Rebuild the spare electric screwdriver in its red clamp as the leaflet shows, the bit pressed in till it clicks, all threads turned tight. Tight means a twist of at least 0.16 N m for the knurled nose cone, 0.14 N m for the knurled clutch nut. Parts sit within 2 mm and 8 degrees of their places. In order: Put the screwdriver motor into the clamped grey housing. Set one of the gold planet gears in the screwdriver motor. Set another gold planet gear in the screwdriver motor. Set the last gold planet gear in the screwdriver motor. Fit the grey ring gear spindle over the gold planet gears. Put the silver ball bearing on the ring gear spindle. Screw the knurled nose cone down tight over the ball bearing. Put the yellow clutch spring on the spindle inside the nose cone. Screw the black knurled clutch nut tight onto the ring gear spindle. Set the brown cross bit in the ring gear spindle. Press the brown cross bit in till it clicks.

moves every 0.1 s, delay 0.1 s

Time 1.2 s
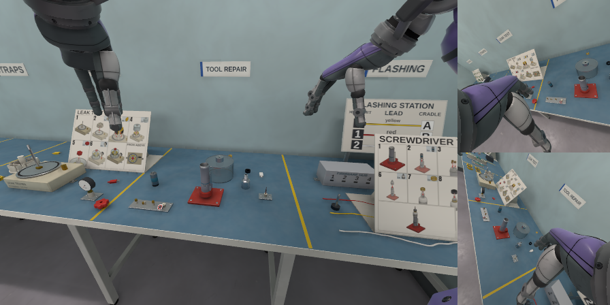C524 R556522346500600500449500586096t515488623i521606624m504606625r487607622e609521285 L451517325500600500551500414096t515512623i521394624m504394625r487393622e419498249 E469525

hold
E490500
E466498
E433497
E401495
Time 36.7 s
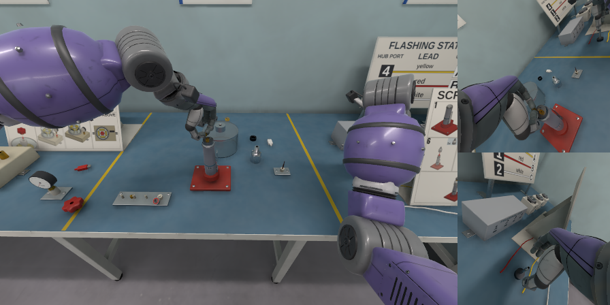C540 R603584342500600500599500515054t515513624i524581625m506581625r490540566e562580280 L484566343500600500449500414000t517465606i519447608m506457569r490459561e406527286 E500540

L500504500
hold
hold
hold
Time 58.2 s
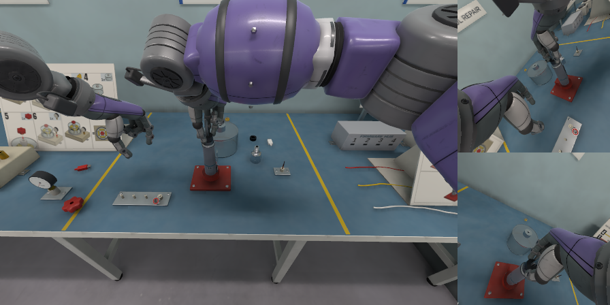C540 R486563342500600500536500593021t515527624i523562625m507563625r490543556e550513296 L446564332500600500449500414026t515481625i515425626m507456574r490460566e381528259 E500540

Rt500499500i500501500m500501500 L502508495500476500500
R500499500t500499500i500502500m500502500 L503511493500471500500
R500498500t500498500i500502500m500502500 L503513492500469500500
R500497500t500498500i500503500m500503500 L503514491500469500500
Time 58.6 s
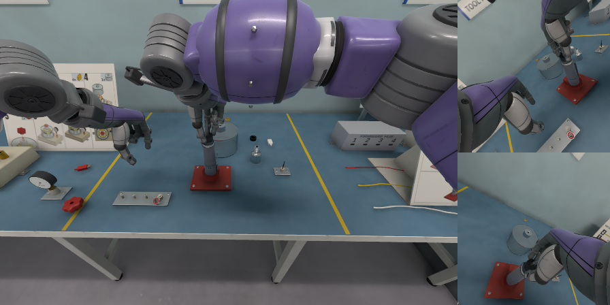C540 R486562342500600500536500593024t515525625i524564626m507564626r490543556e550513296 L447568330500600500479500402026t515481625i515425626m507456574r490460566e382528260 E500540

R500492500t500493500i500509500m500508500r500499503 L504515491500468500500
R500486500t500489500i500514500m500513500r500499505e500490497 L504515491500469500500e516499522
R500477500t500485500i500517500m500516500r500499505e498485496 L504516491499469500500
R502471501t500490500m500512500r500499505 L503516491500468500500
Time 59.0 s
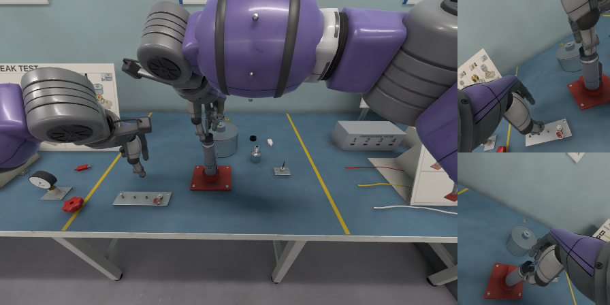C540 R486558342500600500536500593045t515516625i524576626m507576626r490542560e549509295 L448575326500600500531500405026t515481625i515425626m507456574r490460566e388529270 E500540

R513475506500495500500r500499505 L503516492500468500500
R526485512500488500500r500499504 L504516492499469500500e522502524
R538501518500483500500 L505516493499469500500e523492523
R543513520500479500500 L503515494500470501500e522486520
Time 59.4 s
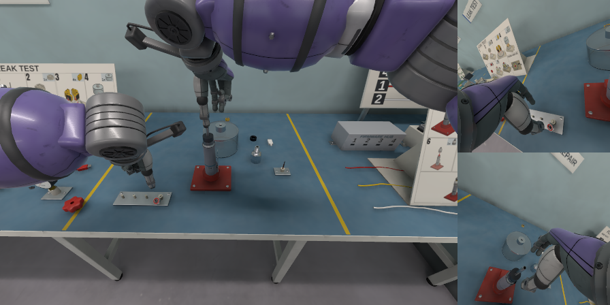C540 R494549345500600500525500597062t515508625i524585626m507585626r490540565e561508293 L450582322501600500571499429026t515481625i515425626m507456574r490460566e398529280 E500540

R545520521500477500500 L502515494500476501500e520490516
R543520521500478501500 L502513496500484500500e513494510
R541521519500477500500 L500512498500491500500e508496506
R536517517501477500500 L500509500e505494503
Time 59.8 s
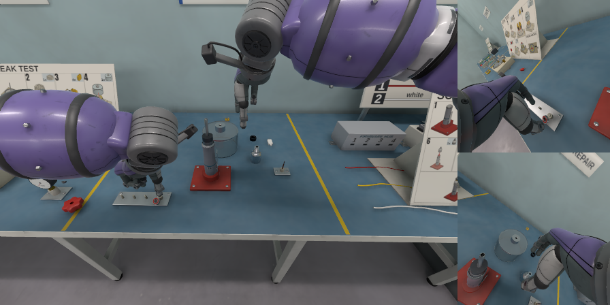C540 R511556353500600500496500600062t515508625i524585626m507585626r490540566e577515290 L450588320500600500589500454026t515481625i515425626m507456574r490460566e403527284 E500540

R529515514500477500500 L500506500e502494501
R523512511500479500500 L500504500e502498501
R516509508500483500500 Le500498500
R510505505500488500500m499500500
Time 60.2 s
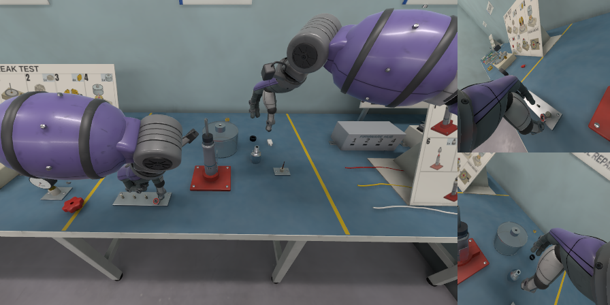C540 R525563360500600500460500592062t515508625i524585626m507585626r490540566e589523285 L450591320500600500590500456026t515481625i515425626m507456574r490460566e405524285 E500540

R505502502500494500500 L500500500
R502502500500498500500
hold
hold
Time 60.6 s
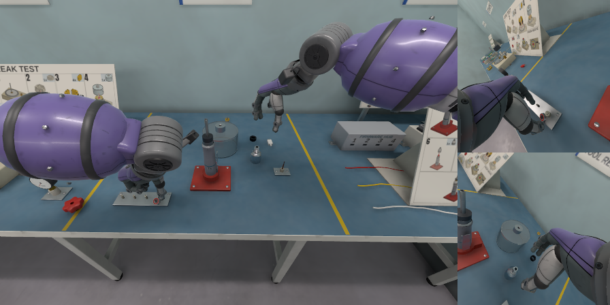C540 R527565360500600500452500588062t515508625i524585626m506585626r490540566e590524285 L450591320500600500590500456026t515481625i515425626m507456574r490460566e405525285 E500540

L500503500500492500500t500495500i500507500e506496504
L500508500500486500500e510497507
L500512500500490500500t500495500i500507500e509501506
L499514500t500495500i500507500e504505503
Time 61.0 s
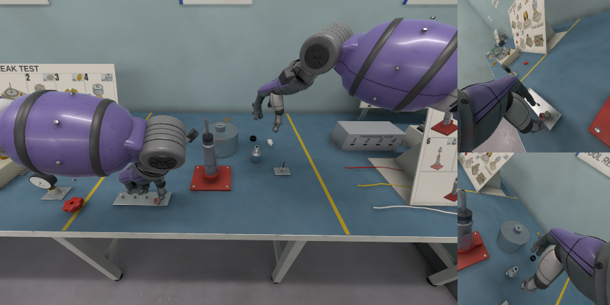C540 R527564360500600500452500588062t515508625i524585626m506585626r490540566e590524285 L450593320500600500595500467019t515477625i515431626m507456574r490460566e408524287 E500540

L499514500t500495500i500507500e502505502
L500513500t499495500i500508500
L501509500t500495500i501508500
L500505500t500495500i501508500
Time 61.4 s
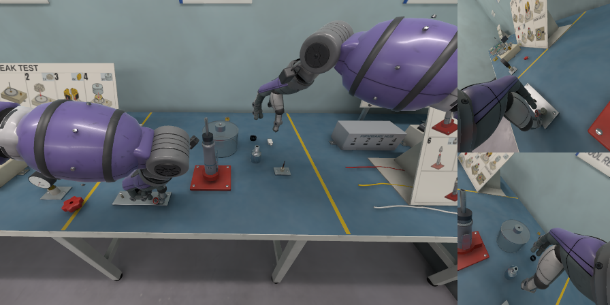C540 R527564360500600500452500588062t515508625i524585626m506585626r490540566e590524285 L450598320500600500595500469009t515472625i515439626m507456574r490460566e409526288 E500540

Lt500497499i501505498
Lt500493498i501508497m500500498r500500498
Lt501491497i501509496m500500497r500500497
Li501508497m500500497r500500497
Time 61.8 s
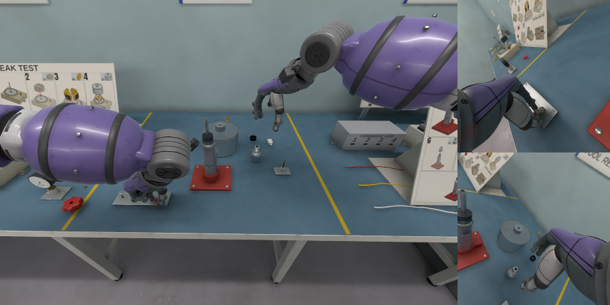C540 R527564360500600500452500588062t515508625i524585626m506585626r490540566e590524285 L450599320500600500595500468007t515471625i516442626m507456574r490460566e409526288 E500540

Lt501492498m500500497r500500497
Lm500500497r500500497
hold
L500498500m500500497r500500497
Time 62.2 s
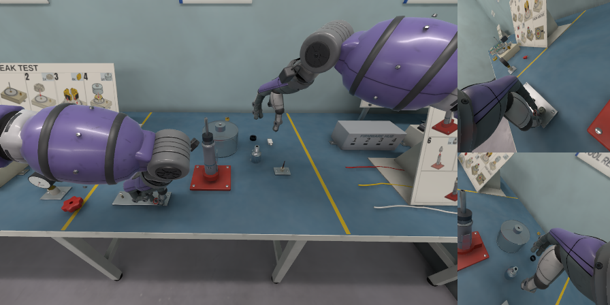C540 R527564360500600500452500588062t515508625i524585626m506585626r490540566e590524285 L450599320500600500595500468007t515471624i516442626m507456569r490460561e409526288 E500540

L500495500
L500491500m500500497r500499498
L500487500
L501482500m500499498r500499499
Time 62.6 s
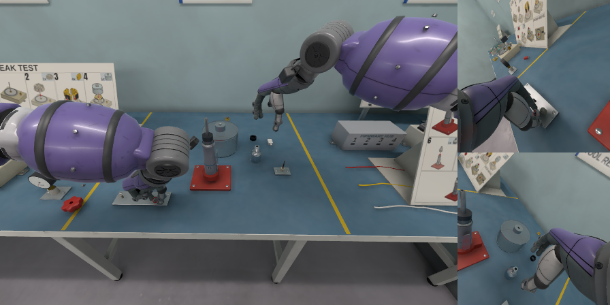C540 R527564360500600500452500588062t515508625i524585626m506585626r490540566e590524285 L450596320500600500595500468007t515471624i516442626m507456566r490459558e408524287 E500540

L502479501e501483499
L504477502500504502500e505474499
L506478503501510503500e508479500
L509478504501514505500e504482499
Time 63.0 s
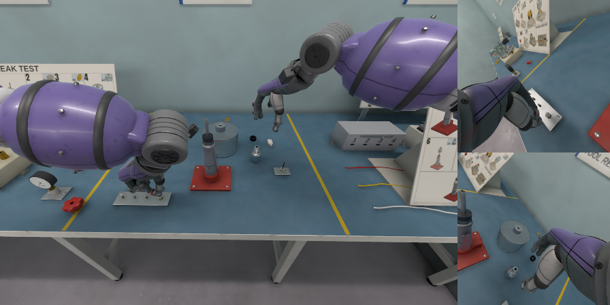C540 R527564360500600500452500588062t515508625i524585626m506585626r490540566e590524285 L451588320498600501593502464007t515471624i516442626m507455565r490458558e410516287 E500540

L509478505502517506500
L511480506502519507500
L511480506501519507500
L512480506501518507500
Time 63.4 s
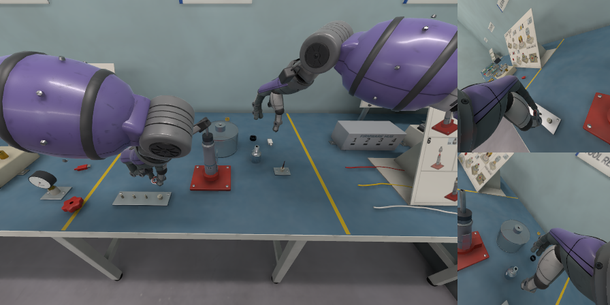C540 R527564360500600500452500588062t515508625i524585626m506585626r490540566e590524285 L455578323490599505580511441007t515471624i516442626m507455565r490458558e412510286 E500540

L512481506500518507500
L512482507500518507500e506485498
L512482507500518507500e506484497
L513482507499518507500
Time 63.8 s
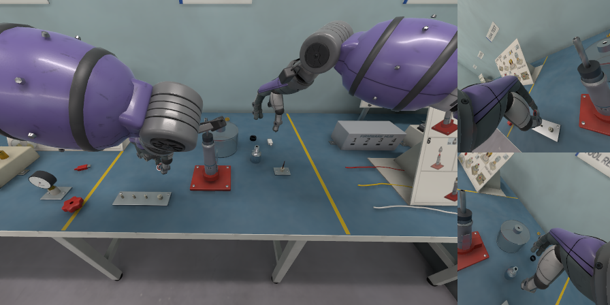C540 R527564360500600500452500588062t515508625i524585626m506585626r490540566e590524285 L460570326481598509560519422007t515471624i516442626m507455565r490458558e415504286 E500540

L514482507499518508500e504493499
L514482507498518508500
L514483507498518508500
L514482508498518508500
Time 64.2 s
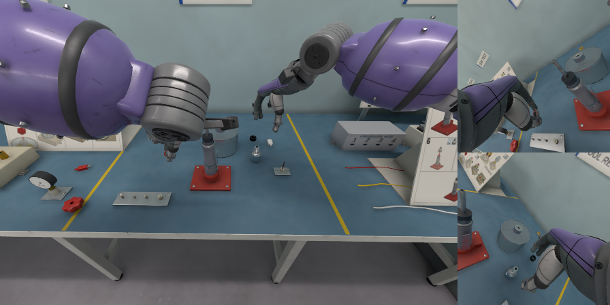C540 R527564360500600500452500588062t515508625i524585626m506585626r490540566e590524285 L466562329472595513534522409007t515471624i516442626m507455565r490458558e417500285 E500540

L514483508497518509500
L515484508496517509500
L515483508496517509500
L515484508496517509500e503499501
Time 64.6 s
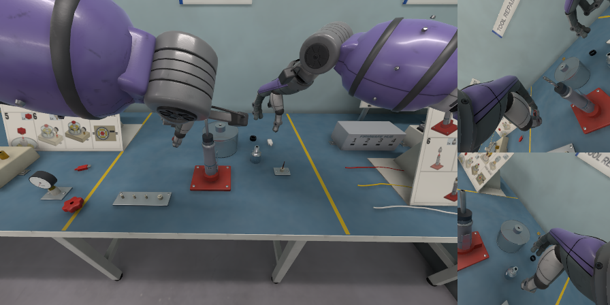C540 R527564360500600500452500588062t515508625i524585626m506585626r490540566e590524285 L472555332464592517506520402007t515471624i516442626m507455565r490458558e419496284 E500540

L515485508496517509500t502492498r499499500e502506504
L515485509495517509500e505503504
L515485509495516510500e507503505
L516486509495516510500e509504506
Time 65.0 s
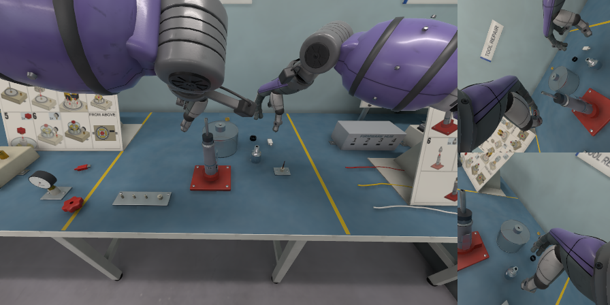C540 R527564360500600500452500588062t515508625i524585626m506585626r490540566e590524285 L478547336456587521478513403007t516471624i516442626m507455565r489458558e422498286 E500540

L516488509495515510500e511501505
L516490509496512508500e513497504
L515494508497508505500e514497504
L510500506498505502500
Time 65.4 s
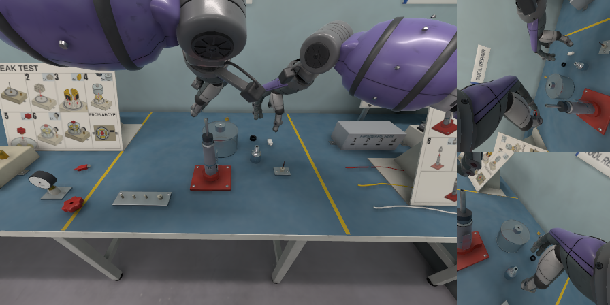C540 R527564360500600500452500588062t515508625i524585626m506585626r490540566e590524285 L484543340449583525460503408007t516471624i516442626m507455565r489458558e426498287 E500540

L506506504
L502507502500500500500
L500506500
hold
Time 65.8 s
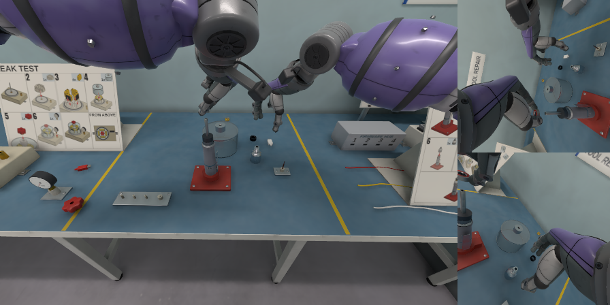C540 R527564360500600500452500588062t515508625i524585626m506585626r490540566e590524285 L488544342449582525456500410007t516471624i516442626m507455565r489458558e428498289 E500540

L500501500
hold
hold
L500506500
L500512500
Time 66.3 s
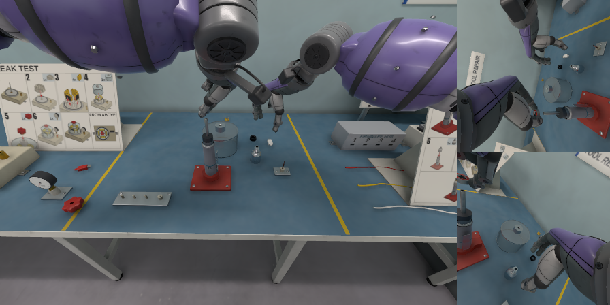C540 R527564360500600500452500588062t515508625i524585626m506585626r490540566e590524285 L488545342449582525456500410007t516471624i516442626m507455565r489458558e428499289 E500540

L500512500499500500500
L500509500
L500510500
L500513500
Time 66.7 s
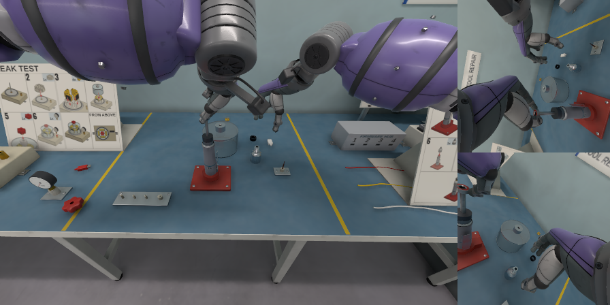C540 R527564360500600500452500588062t515508625i524585626m506585626r490540566e590524285 L488550342449582524456499410007t516471624i516442626m507455565r489458558e428502290 E500540

L500514500
L500514500
L500515500t499492498e501504502
L500514500
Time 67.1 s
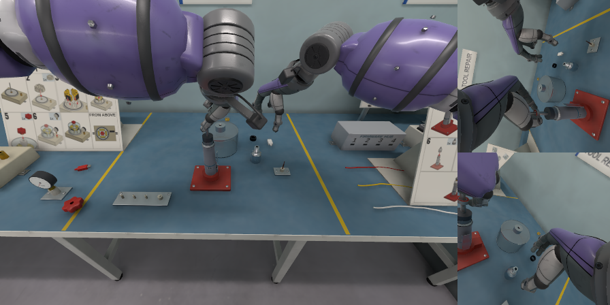C540 R527564360500600500452500588062t515508625i524585626m506585626r490540566e590524285 L487556342448582524456499410007t516471624i516442626m507455565r489458558e429504292 E500540

L500510500
L500506500
L500503500
hold
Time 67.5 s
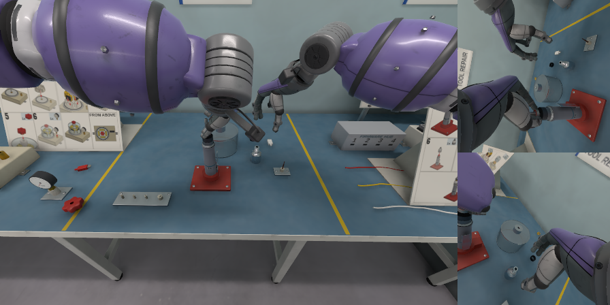C540 R527564360500600500452500588062t515508625i524585626m506585626r490540566e590524285 L488560342449582524456499410007t514471624i516442626m507455565r489458558e429506292 E500540

hold
Lt502492498
Lt502494499i501506499
L500499500t500498500i500502500
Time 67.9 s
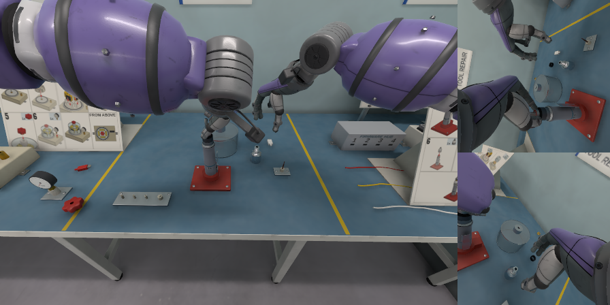C540 R527564360500600500452500588062t515508625i524585626m506585626r490540566e590524285 L488560342449582524456499410007t515471624i516442626m507455565r489458558e429506292 E500540

Lt499500500i500500499
Lt499501500i500499500
R499501501500501500500 Lt500502500i500498500
R497508502500505500500 L500498500t500502500i500498500
